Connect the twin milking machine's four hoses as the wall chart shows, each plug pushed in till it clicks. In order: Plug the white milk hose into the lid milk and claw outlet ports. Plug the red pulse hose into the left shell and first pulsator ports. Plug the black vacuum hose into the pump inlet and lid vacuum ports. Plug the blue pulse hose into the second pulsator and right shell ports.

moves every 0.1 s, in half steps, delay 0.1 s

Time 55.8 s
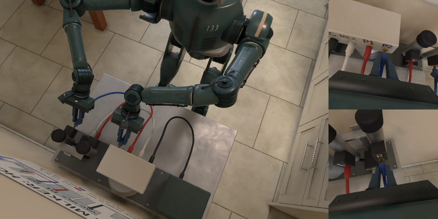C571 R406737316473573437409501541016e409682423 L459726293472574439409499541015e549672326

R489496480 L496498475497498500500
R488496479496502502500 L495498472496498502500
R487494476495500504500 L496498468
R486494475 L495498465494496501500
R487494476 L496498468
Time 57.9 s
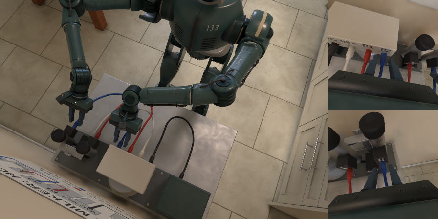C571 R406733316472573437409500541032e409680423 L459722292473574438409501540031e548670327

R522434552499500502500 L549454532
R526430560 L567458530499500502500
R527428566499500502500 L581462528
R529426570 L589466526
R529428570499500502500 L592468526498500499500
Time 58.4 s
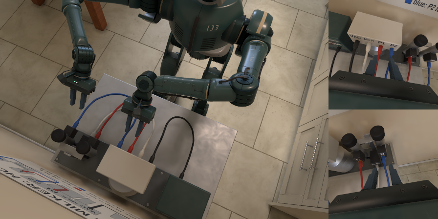C571 R412716330472572436409500541032e408677437 L473711300472573437409500541031e562660323

R527436563 L593468524497500500500
R522442555 L595468525
R517458539500500500500 L586472524
R512474525 L572478519498498499500
R505488513 L552484512
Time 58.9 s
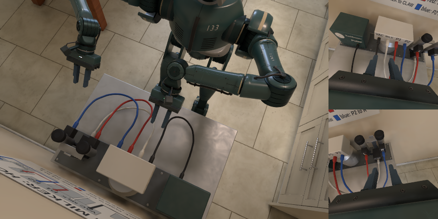C571 R419700345471571435409500541032e409678449 L497702306471572436409500541031e585653320

L533490509
L517494504500500500500
hold
hold
hold
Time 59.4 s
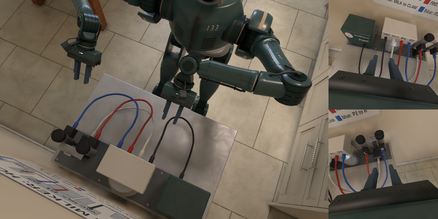C571 R420699347471571436409500541032e409678450 L505700308471571436409500541031e592652321

hold
hold
hold
hold
hold
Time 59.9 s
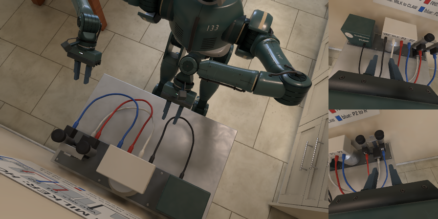C571 R420699347471571436409500541032e409678450 L505700308471571436409500541031e592652321

hold
hold
hold
hold
hold
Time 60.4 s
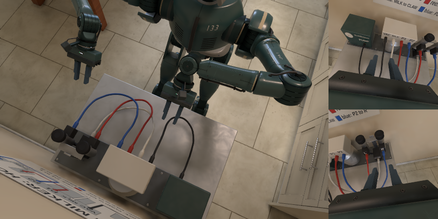C571 R420699346471571436409500541032e409678450 L505700308472571436409500541031e592652321

done
